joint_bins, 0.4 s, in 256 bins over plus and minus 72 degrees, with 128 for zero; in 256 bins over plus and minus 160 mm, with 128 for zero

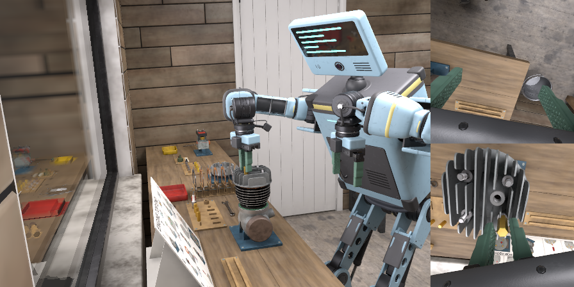R joints 129 29 -93 95 101 -92 65, 517 -121 278, 0 0 -100, 0 100 0, 21. L joints 125 51 -79 126 105 -100 57, 390 205 302, 0 -1 -100, 34 94 -1, 110. Torso joints 404. Base. Camera 1253 959 672, -49 -84 -23, -86 51 -6

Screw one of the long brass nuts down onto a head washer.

126 128 131 128 126 126 40 49 128 128 128 128 128 128 128 255 127 128 128 128
